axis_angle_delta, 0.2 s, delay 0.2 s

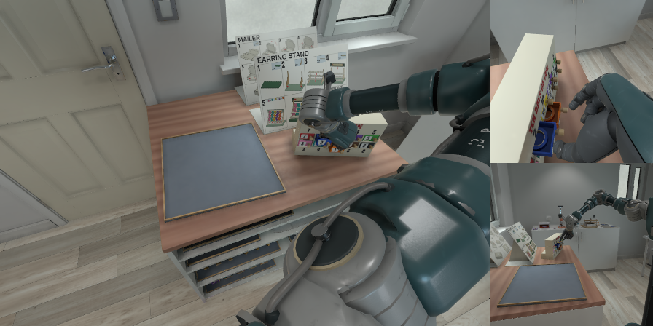R 223 -652 966, 30 -46 -83, -90 -42 -9, 31, tips 15 15 124, 15 79 126, 7 43 74, -10 40 66, -21 39 59. Base. Head -50 48. Camera 101 -67 1421, 43 -51 -74, -77 -64 0

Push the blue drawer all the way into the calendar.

position: 0.6 -0.2 1.6; rotation: 0.51 -0.27 -0.82 17.3; gripper: 3.5; thumb: 0.0 -0.3 0.0; index: 0.0 0.3 0.0; middle: 0.0 0.0 0.0; ring: 0.0 0.0 0.0; little: 0.0 0.0 0.0
base: 0.0 0.0 0.0
